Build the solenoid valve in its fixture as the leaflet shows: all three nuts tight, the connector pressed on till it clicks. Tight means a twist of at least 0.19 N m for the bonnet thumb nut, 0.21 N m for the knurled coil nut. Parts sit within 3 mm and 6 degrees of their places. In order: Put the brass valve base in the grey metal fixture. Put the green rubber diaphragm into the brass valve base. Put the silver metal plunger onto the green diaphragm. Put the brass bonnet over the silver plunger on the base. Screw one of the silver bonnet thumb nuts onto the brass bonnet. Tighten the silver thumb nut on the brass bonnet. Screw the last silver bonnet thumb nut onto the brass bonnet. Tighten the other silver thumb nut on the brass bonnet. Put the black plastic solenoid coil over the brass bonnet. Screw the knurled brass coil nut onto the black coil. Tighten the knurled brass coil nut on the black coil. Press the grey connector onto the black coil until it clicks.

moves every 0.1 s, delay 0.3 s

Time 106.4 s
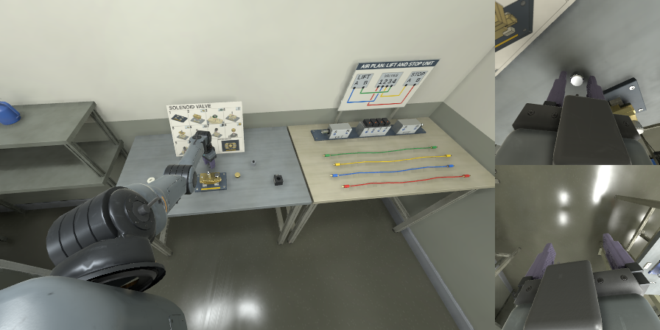C552 R586663143500600500540500409094e544565091 L447718421500600500577500436041e446630336 E566552

hold
hold
hold
hold
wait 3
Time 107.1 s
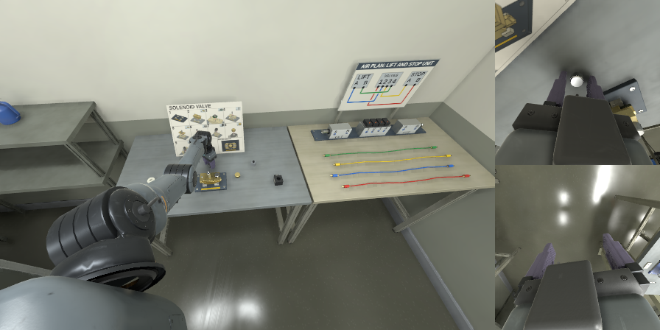C552 R586663143500600500540500409094e544565091 L447719421500600500577500436037e446630337 E566552

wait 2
R500498500 L500498500
R500492500e500492500 L500492500e500492500
R500487500e501485500 L500487500e500484501
R501488501e501485500 L500487501e500484501
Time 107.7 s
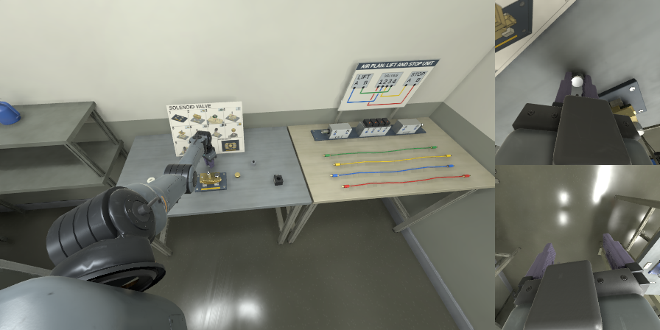C552 R586663143500600500540500409094e544565091 L447718421500600500577500436023e446630337 E566552

R500494500e500493500 L500494500e500493500
Le500499500
hold
L500499500
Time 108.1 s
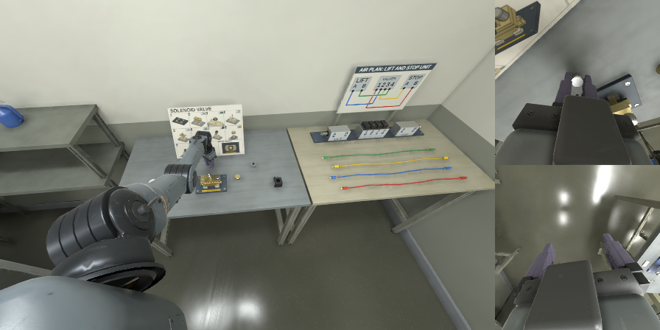C552 R587661147500600500541500409094e546563094 L445717423500600500578500437023e445628339 E566552

hold
hold
L493494494
L484485485
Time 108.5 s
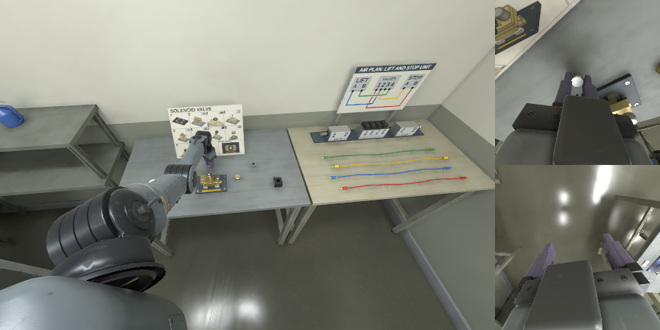C552 R587661147500600500541500409094e546563094 L445717423500600500578500437023e445628339 E566552

L478479473
L478474464
L486474459
L497476457
